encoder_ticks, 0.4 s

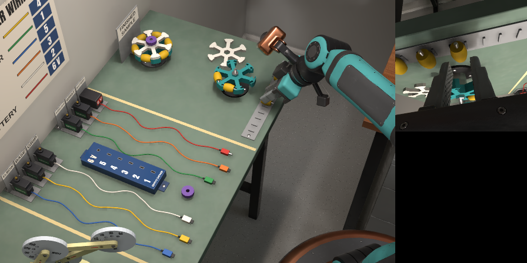R joints 32 -23 131 32 51 -61, 479 -150 42, 56 13 -82, -23 97 0, 25. Camera -41 738 1164, 41 -47 -78, -78 -63 -2
2407,1782,3534,2409,2627,1360,25

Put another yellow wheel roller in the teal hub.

2407,1788,3548,2420,2611,1340,34
